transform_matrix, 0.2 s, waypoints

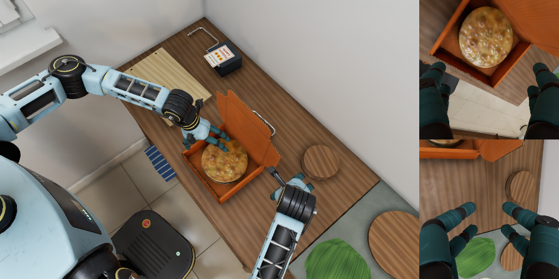R 524 -365 1042, 40 8 -91, 89 -25 37, 34, tips 19 -25 131, 19 25 131, -19 25 131, -19 -25 131. L 492 -70 1017, 14 -27 -95, 45 -84 31, 112, tips 19 66 131, 19 -66 131, -19 -66 131, -19 66 131. Base. Camera 237 -342 1854, 29 30 -91, 65 -76 -4
right matrix: 0.199 0.894 0.402 0.524 0.964 -0.253 0.085 -0.365 0.177 0.370 -0.912 1.042; gripper: 0.034; thumb: 0.019 -0.025 0.131; index: 0.019 0.025 0.131; middle: -0.019 0.025 0.131; ring: -0.019 -0.025 0.131
left matrix: 0.880 0.452 0.144 0.492 0.475 -0.837 -0.272 -0.070 -0.002 0.308 -0.951 1.017; gripper: 0.112; thumb: 0.019 0.066 0.131; index: 0.019 -0.066 0.131; middle: -0.019 -0.066 0.131; ring: -0.019 0.066 0.131
base: 0.000 0.000 0.000

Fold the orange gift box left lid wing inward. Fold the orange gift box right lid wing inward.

right matrix: 0.199 0.894 0.402 0.525 0.964 -0.252 0.085 -0.365 0.177 0.371 -0.912 1.069; thumb: 0.019 -0.024 0.131; middle: -0.019 0.025 0.132
left matrix: 0.880 0.452 0.144 0.492 0.475 -0.837 -0.273 -0.070 -0.003 0.309 -0.951 1.045
